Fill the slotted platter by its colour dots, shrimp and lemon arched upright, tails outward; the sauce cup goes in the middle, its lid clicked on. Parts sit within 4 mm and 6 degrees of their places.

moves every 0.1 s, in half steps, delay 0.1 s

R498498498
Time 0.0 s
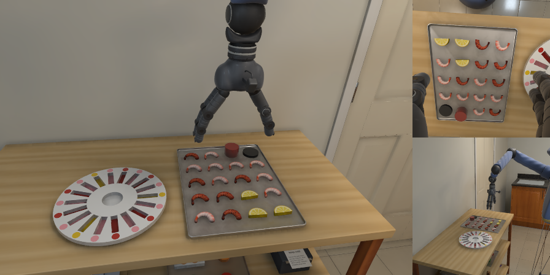C530 R524582404500600500401500484152t500408677i515590678m485590678e627462398

R498494496
R498486496e500492502
R498472496e500478502
R498460498e500466502
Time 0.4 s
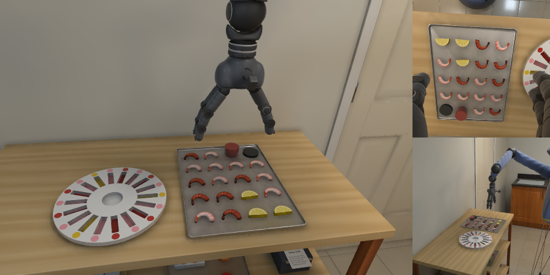C530 R524579404500600500401500484152t500408677i515590678m485590678e627460398

R498452498e500460502
R498444498e502454500
R498444496e500456500
R498452496e500462502
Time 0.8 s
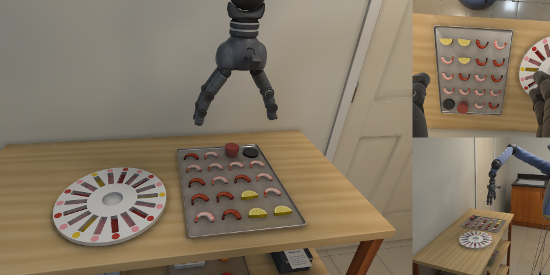C530 R524569404500600500401500484152t500408677i515590678m485590678e627452398

R498458498e500464502
R498460498e500464502
R498460498e500464502
R498458498e500464502
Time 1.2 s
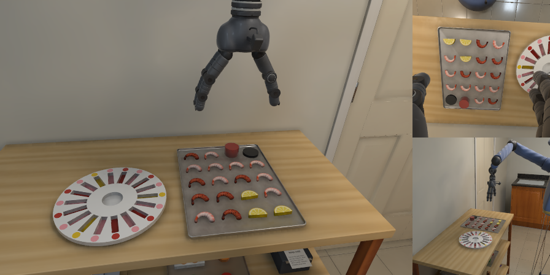C530 R524560404500600500401500484152t500408677i515590678m485590678e627443398

R498458496e500464502
R498458496e500464502
R498458496e500464502
R498458498e500464502
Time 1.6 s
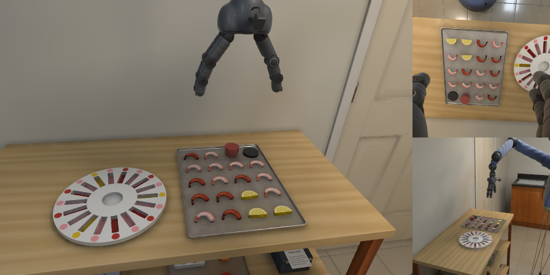C530 R524551404500600500401500484152t500408677i515590678m485590678e627432397

R498458498e500464502
R498458496e500464502
R498466496e498468504
R498478496e498480506
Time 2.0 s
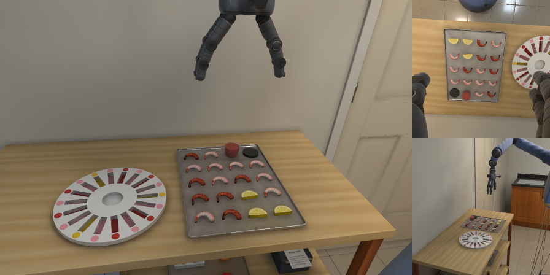C530 R524543404500600500401500484152t500408677i515590678m485590678e627425397

hold
hold
hold
hold
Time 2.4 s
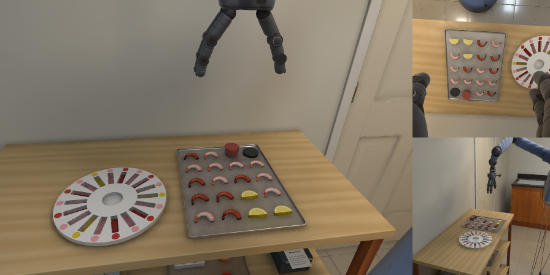C530 R524542404500600500401500484152t500408677i515590678m485590678e627422398

hold
B500500501
B501497506
R496496498 B502491515
B503485525
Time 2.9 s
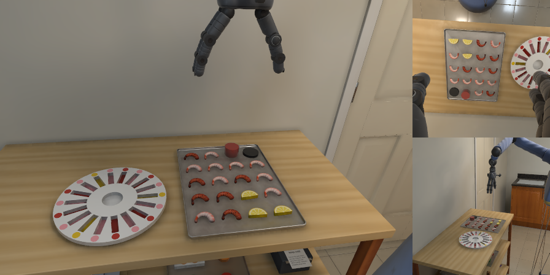C530 R523541404500600500401500483152t500408677i515590678m485590678e627422399

B504480534
B506475543
B508470552
B509465560
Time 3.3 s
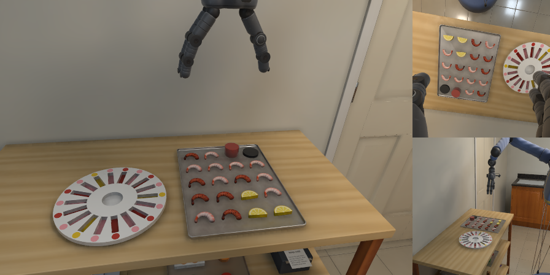C530 R512541401500600500405500470152t500408677i515590678m485590678e615422410

B510461567
B511459572
B512457575
B512454579
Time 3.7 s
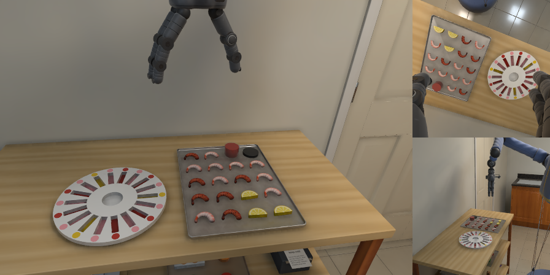C530 R499541395500600500412500453152t500408677i515590678m485590678e601422420

B513454581
B513454581
B512455579
B512455577
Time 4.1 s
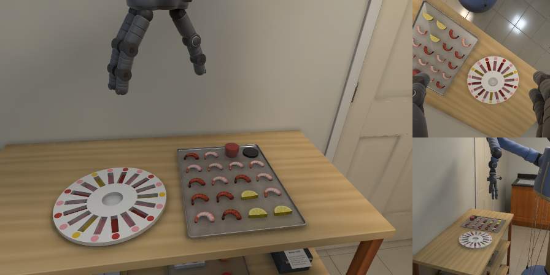C530 R481541380500600500428500431152t500408677i515590678m485590678e569422433

B512457574
B511461569
B510464564
B508467556
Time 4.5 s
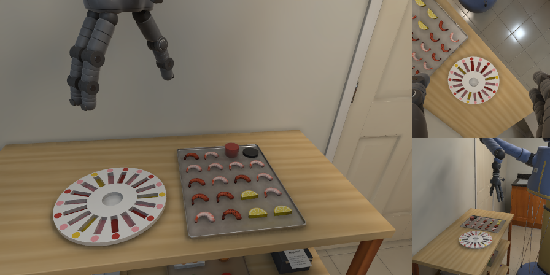C530 R471541368500600500442500419152t500408677i515590678m485590678e550422436

B506472547
B505478539
B504483530
B503489520
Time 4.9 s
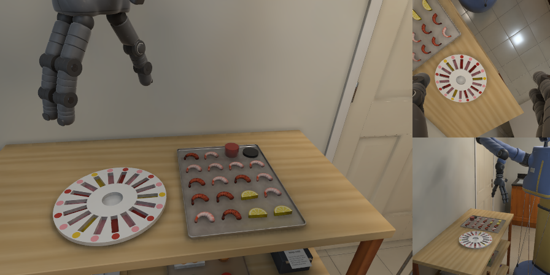C530 R465541357500600500454500411152t500408677i515590678m485590678e531422436

B502494509
hold
hold
hold
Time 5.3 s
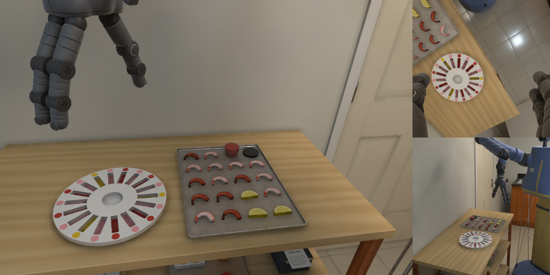C530 R464541356500600500456500410152t500408677i515590678m485590678e529422436

hold
hold
hold
hold
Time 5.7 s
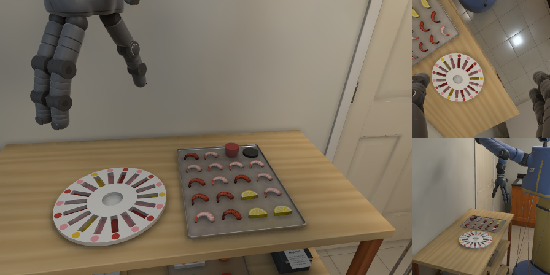C530 R465541356500600500456500410152t500408677i515590678m485590678e529422436

R502498496
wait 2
R508502506498504500500
R518508518498508498500
R536520538494514494500
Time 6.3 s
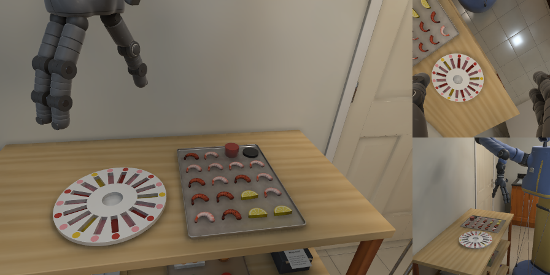C530 R466542357500600499454499411152t500408677i515590678m485590678e531423439

R553532559490520492500
R565538575488526492500e563548599
R571542581486530492500e577550603
R573542583486532490500e583558601
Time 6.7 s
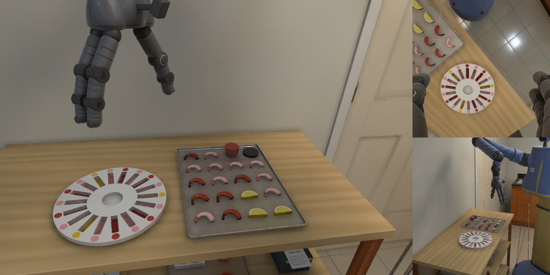C530 R475548369504600493442497418152t500408677i515590678m485590678e540430453

R573544581486530490500e589562597
R571544581488530490500e595556589
R571546581488530488500e601560585
R573544581486530488500e611562581
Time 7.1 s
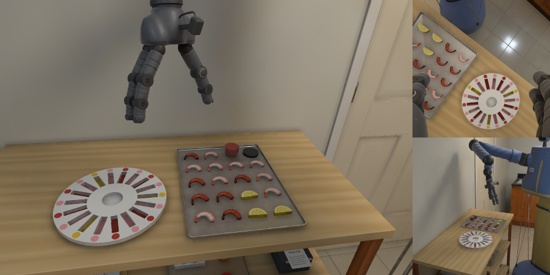C530 R491558387508598481425493435152t500408677i515590678m485590678e559441475

R571542583486530490500e617556573
R573544583488530490500e619554566
R573544583488530490500e619556556
R573546581486530490500e623552548
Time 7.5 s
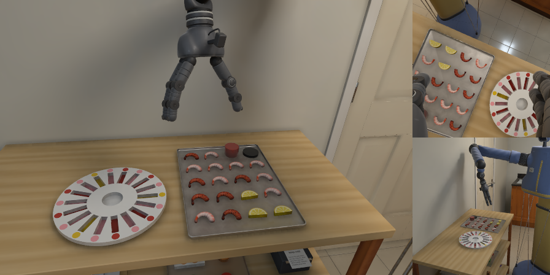C530 R507568405509595469411494454152t500408677i515590678m485590678e585454490

R571544581486530490500
R571542579488528490500
R567540575490526492500
R551532559492522494500e584530511
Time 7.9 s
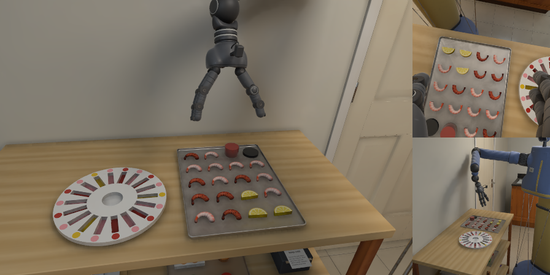C530 R523579423508590457403497476152t500408677i515590678m485590678e612465499

R534520536494516494500e550514505
R516508516
R506500504
hold
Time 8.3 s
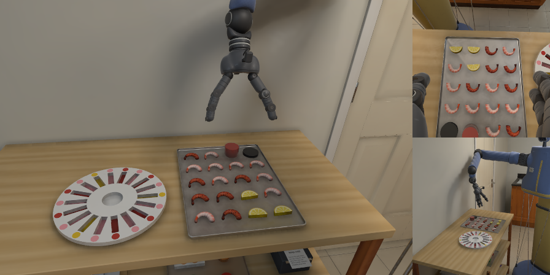C530 R531584433506587452401500488152t500408677i515590678m485590678e625469501

hold
hold
hold
hold
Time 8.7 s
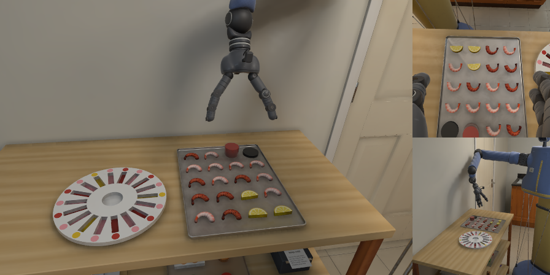C530 R531584433506588452401500488152t500408677i515590678m485590678e625469501

R500496494
R500494494
hold
hold
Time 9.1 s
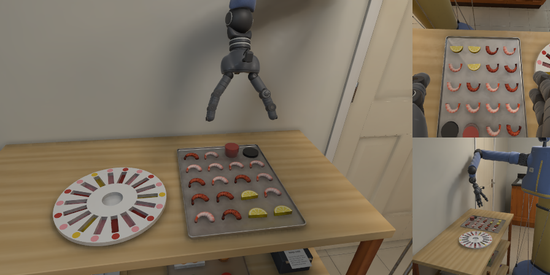C530 R531583433506588452401500488152t500408677i515590678m485590678e625468501

R502498496t500501500i500503499m500498500
Rt500495497i500518491m500497500
Rt500511504i500521489m500479506
Rt500517506i500520488m500478506
Rt500518506i500519486m500478505
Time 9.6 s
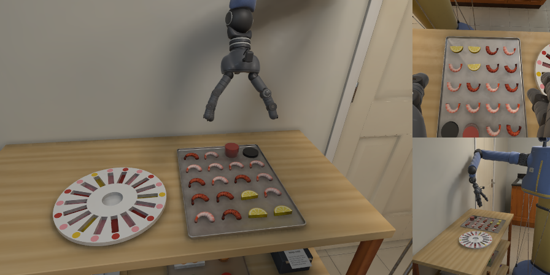C530 R531584433506588452401500488152t500412678i515608670m485579681e625469501

Rt500512503i500516487m500484502
Rt500508502m500488501
Rt500506501m500490500
Rt500506500m500492499
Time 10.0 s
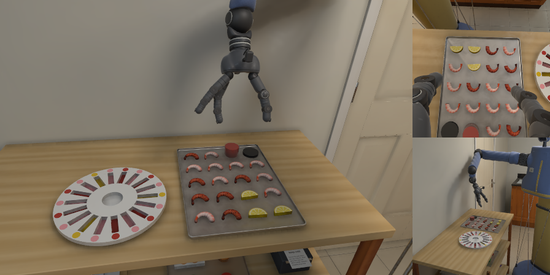C530 R531584433506588452401500488141t500429683i515625656m485558685e625469501

Rt500505500m500493499
Rt500505500m500494498
Rt500506500m500494498
Rt500506500m500494498
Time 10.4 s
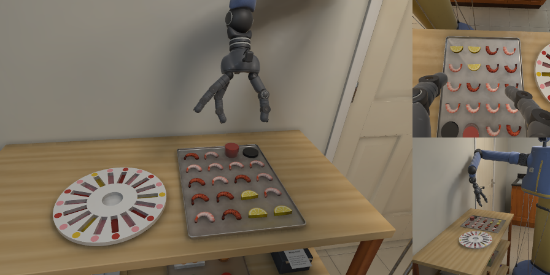C530 R531584433506588452401500488131t500434683i515626655m485550683e625469501

R500496496t500506500m500493498
R500488494t500506499m500493497
R496484488498500500500t500506499m500494497
R486496472494500502500t500506499m500495498
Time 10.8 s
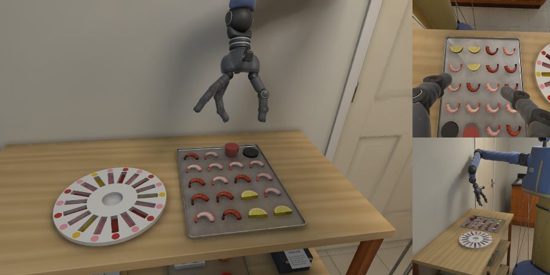C530 R531582432506587452401500488117t500443682i515626655m485540680e625468501

R477518454490498504500t500507499
R469548438486498504500t500507498
R463570428484498504500t500506498e442542495
R459580423482496506500t500506498
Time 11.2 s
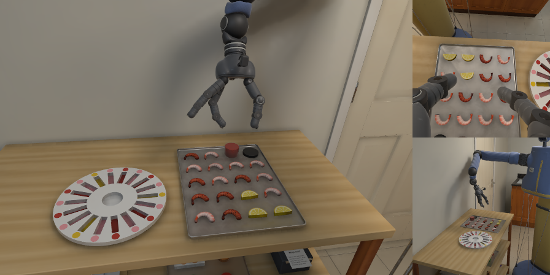C530 R525589422505583445401497486107t500452681i515626655m485537679e615474500

R459580421482496506500t500507498
R461582424482498506500t500507497
R461582424482500506500t500507497e440570483
R461582424482500506500e438572479
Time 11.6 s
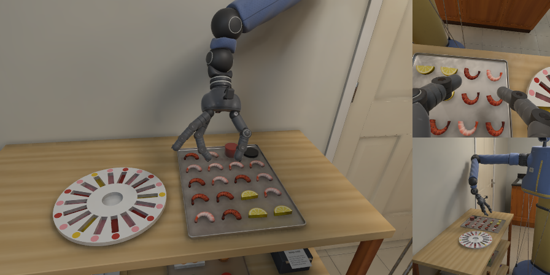C530 R516607405505575434402492484099t500460678i515626655m485537679e600488497

R463580426484498506500e442574475
R471572442488498506500e456564477
R479562458492500504500e470552482
R490544478494502504500t500499500e482540488
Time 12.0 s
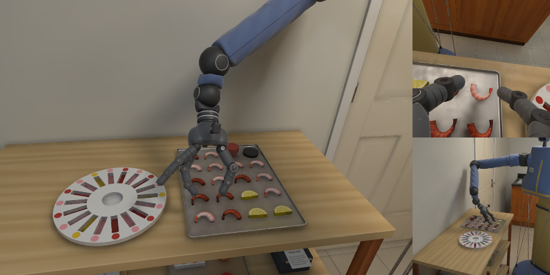C530 R509623392505568427402488483096t500463676i515626655m485537679e588501492

R498524492498502502500
R502508498
hold
R500498498
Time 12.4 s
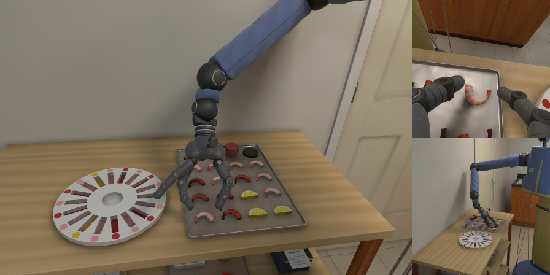C530 R508628390504567426402487483096t500463676i515626655m485537679e587504491

hold
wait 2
R502500496t500502499i500499501
R502504496
R502508496500498502500
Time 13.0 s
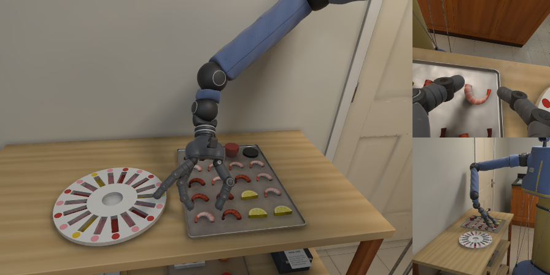C530 R508629390503567426402487484095t500463676i515625656m485537679e587504491

R502510496t500501500
R500510496500498500500
R500508496
R502508498
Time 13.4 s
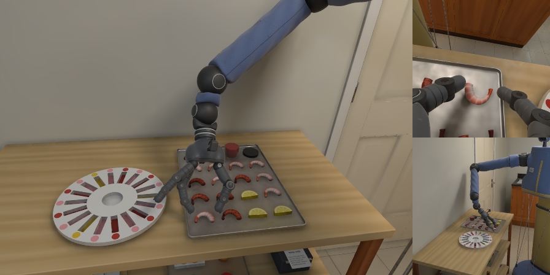C530 R508631390504567426403486482094t500465675i515625656m485537679e586506490

R502510498
R502510498
R500508498
R500508498
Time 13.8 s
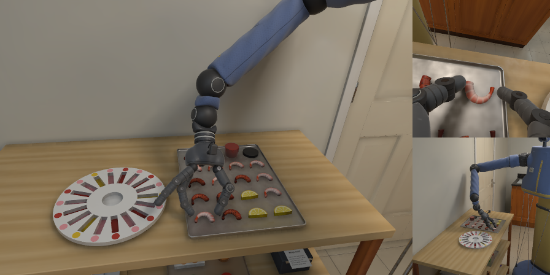C530 R508634390504567426403486482094t500465676i515625656m485537679e585507490

R500506498
R500506498
R500504496
R502504496
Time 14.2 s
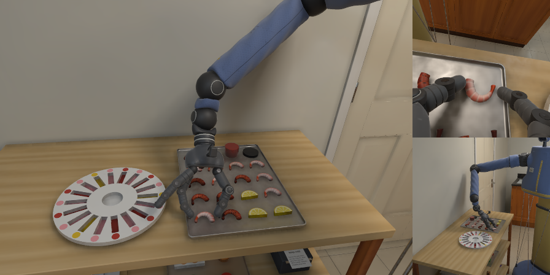C530 R508636390504567426403486482094t500465676i515625656m485537679e585508490

R502504496
R502506498
R500504498
R500498498
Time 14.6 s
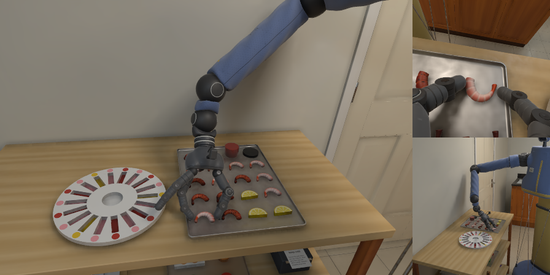C530 R508637390504567426403486482094t500465676i515625656m485537678e585509489

hold
hold
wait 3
R502496498498500500500
R504496498492500498500
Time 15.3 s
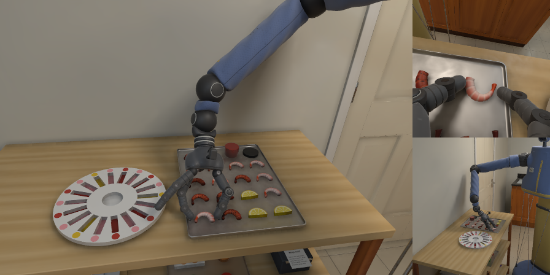C530 R508637390504567426403486482093t500465676i515625656m485536678e585509489

R504498498482498498500
R504500500472496498500
R504502502468496496500
R506504502470496496500
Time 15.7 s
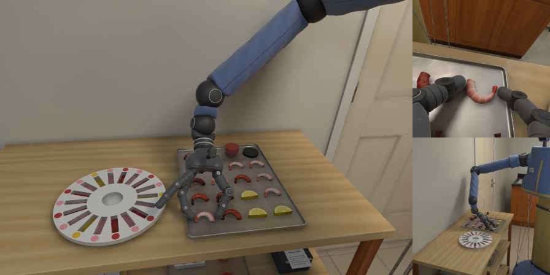C530 R509637390507552415403485483093t500465676i515625656m485536678e585515488

R504504498480498498500
R502504498490498500500
R502502496
R502500496498500500500
